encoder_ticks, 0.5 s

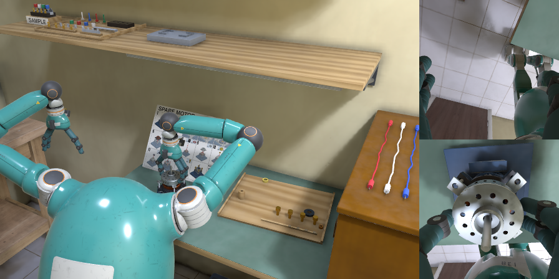R joints 130 59 -71 120 -68 92 17, 387 -69 985, 2 2 -100, -28 -96 -2, 72, tips 0 -47 145, 12 42 145, -12 42 144. L joints 127 109 -57 122 -51 115 -37, 320 341 1095, 0 0 -100, 0 -100 0, 126, tips 0 75 145, 12 -74 147, -12 -74 147. Torso joints 377. Camera -834 -500 1815, 86 20 -46, 22 -98 0
3522,2724,1236,3412,1278,3093,2243,72,0,-47,145,12,42,145,-12,42,144,3497,3287,1405,3431,1464,3360,1624,126,0,75,145,12,-74,147,-12,-74,147,377

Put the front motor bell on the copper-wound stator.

3524,2726,1212,3424,1267,3070,2251,58,0,-30,144,12,29,143,-12,28,142,3499,3287,1407,3430,1466,3362,1625,126,0,75,145,12,-74,147,-12,-74,147,376
